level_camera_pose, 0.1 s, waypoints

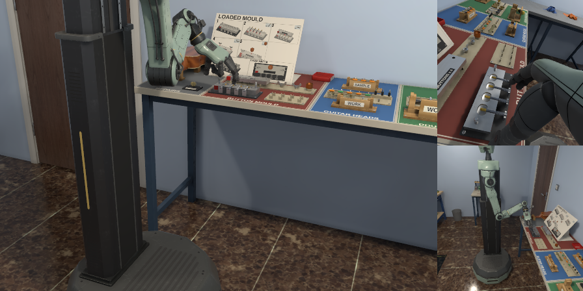R 17 477 1822, 13 94 31, 85 6 -53, 115, tips 20 -13 148, 31 125 149, 8 125 150, -13 48 79. Base. Camera 555, 1 40 92, 100 -2 0
R504619706513594531585506447115t500500500i500500500m500500500r500500500 B500500500

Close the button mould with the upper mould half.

R504619706512594532585506448110t500506501i500495501m500495500
